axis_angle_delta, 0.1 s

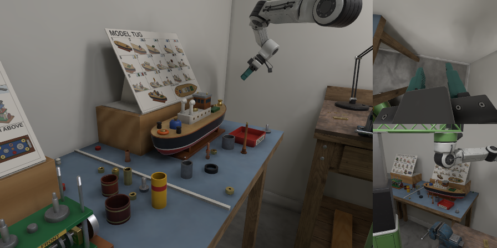R 967 -53 174, 29 55 -79, 88 -47 0, 44. Base. Camera -379 738 376, 90 -29 -32, -30 -95 3

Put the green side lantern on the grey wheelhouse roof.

position: -0.1 1.1 -0.2; rotation: 0.00 0.01 1.00 1.0
base: 0.0 0.0 0.0
